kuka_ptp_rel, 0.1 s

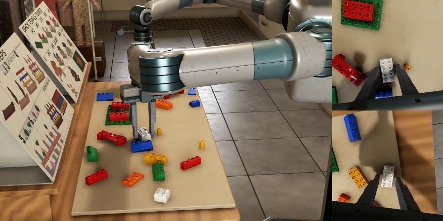R joints 97 43 -105 93 94 -79 56, 650 -278 59, 0 0 -100, -11 -99 0, 44. L joints 92 31 -101 107 -92 79 14, 574 122 31, 0 0 -100, -88 -48 0, 43. Torso joints 634. Base. Camera 289 1445 711, 14 -90 -41, -99 -15 -2

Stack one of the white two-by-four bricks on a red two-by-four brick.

L: GRIP(15.4)
